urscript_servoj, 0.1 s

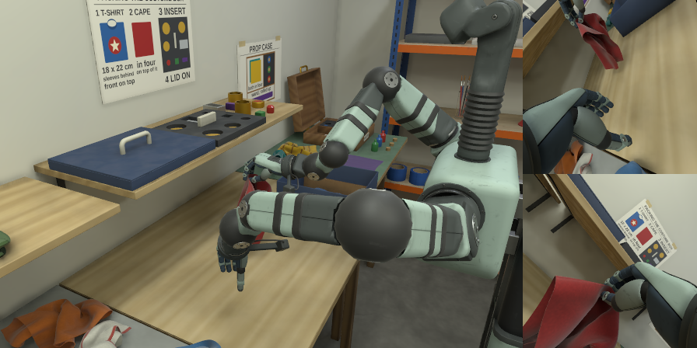R joints 135 -14 52 102 68 38 30, 578 41 250, 66 1 -75, 75 0 66, 0, tips 11 38 102, 18 48 105, 3 48 104, -11 44 102. L joints 161 62 10 114 30 -21 -86, 453 311 150, 0 0 -100, -71 70 0, 55, tips 13 -5 105, 18 -73 105, 3 -73 105, -10 -74 102. Torso joints 689. Base. Camera 56 915 693, 45 -81 -39, -88 -48 0
servoj([2.3583, -0.2453, 0.9008, 1.7750, 1.1791, 0.6545, 0.5170]) # right
rq_move(255) # right
set_thumb([0.011, 0.038, 0.102]) # right
set_index([0.018, 0.048, 0.105]) # right
set_middle([0.003, 0.048, 0.104]) # right
set_ring([-0.011, 0.044, 0.102]) # right
servoj([2.8156, 1.0877, 0.1717, 1.9961, 0.5164, -0.3679, -1.4935]) # left
rq_move(81) # left
set_thumb([0.013, -0.005, 0.105]) # left
set_index([0.018, -0.073, 0.105]) # left
set_middle([0.003, -0.073, 0.105]) # left
set_ring([-0.010, -0.074, 0.102]) # left
set_torso([0.689])
set_base([0.000, 0.000, 0.0000])

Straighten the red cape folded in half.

set_thumb([0.015, 0.049, 0.096]) # right
set_index([0.017, 0.039, 0.101]) # right
set_middle([0.004, 0.045, 0.102]) # right
set_ring([-0.011, 0.045, 0.102]) # right
rq_move(80) # left
set_thumb([0.013, -0.006, 0.105]) # left
set_base([0.000, 0.000, 0.0002])
